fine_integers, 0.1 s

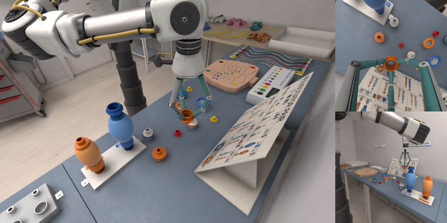R 614 -179 190, 0 0 -100, 3 100 0, 37, tips 0 -25 199, 21 12 199, -22 13 199. Base. Camera 844 -484 540, -54 52 -67, 73 68 -6
61391,-17930,18999,435,31393,6,3664,0,-2461,19864,2102,1247,19894,-2173,1257,19896,0,0,0

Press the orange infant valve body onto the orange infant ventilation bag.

59244,-24436,20635,436,31429,-51,2167,0,-917,19447,51,-2,19169,-33,142,19197,-9,11,2
